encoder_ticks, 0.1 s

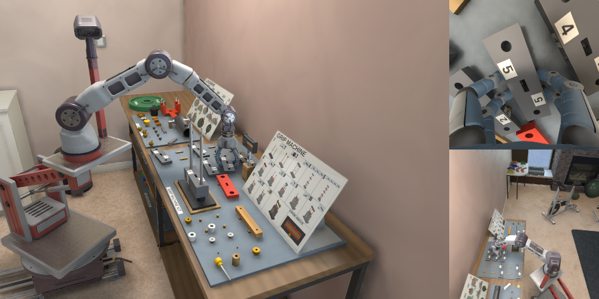R joints -35 54 79 -1 46 19, 828 388 33, 2 0 -100, 96 28 2, 49, tips 18 -38 146, 18 27 146, -18 41 146, -18 -25 146. Torso joints 418. Base. Camera 1455 -861 798, -41 80 -44, 88 47 4
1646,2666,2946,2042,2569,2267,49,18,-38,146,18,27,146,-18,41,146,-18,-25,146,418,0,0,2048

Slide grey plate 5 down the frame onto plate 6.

1646,2660,2944,2050,2588,2263,34,18,-14,140,18,-13,127,-18,-1,134,-18,11,128,418,0,0,2048
